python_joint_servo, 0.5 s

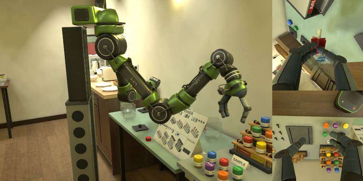R joints 23 33 107 -25 -105 -154, 563 -470 1160, 0 1 -100, -45 89 1, 65, tips 0 -41 145, 12 40 146, -12 40 146. L joints 48 10 92 -18 -111 9, 353 649 907, 5 63 -78, -56 -63 -54, 0, tips 0 7 144, 12 -7 146, -12 -7 146. Torso joints 704. Base. Camera 124 -1396 1494, 5 97 -22, 100 -6 -4
right.servo_j([0.398, 0.570, 1.859, -0.436, -1.839, -2.685])
right.gripper.move(0.065)
right.move_thumb(0.000, -0.041, 0.145)
right.move_index(0.012, 0.040, 0.146)
right.move_middle(-0.012, 0.040, 0.146)
left.servo_j([0.835, 0.181, 1.600, -0.320, -1.931, 0.150])
left.gripper.move(0.000)
left.move_thumb(0.000, 0.007, 0.144)
left.move_index(0.012, -0.007, 0.146)
left.move_middle(-0.012, -0.007, 0.146)
torso.move(0.704)
base.move(0.000, 0.000, 0.000)

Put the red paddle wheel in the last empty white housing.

right.move_index(0.012, 0.041, 0.146)
right.move_middle(-0.012, 0.041, 0.146)
left.servo_j([0.795, 0.213, 1.637, -0.474, -1.931, -0.296])
left.move_thumb(0.000, -0.011, 0.135)
left.move_index(0.012, 0.010, 0.138)
left.move_middle(-0.012, 0.008, 0.138)
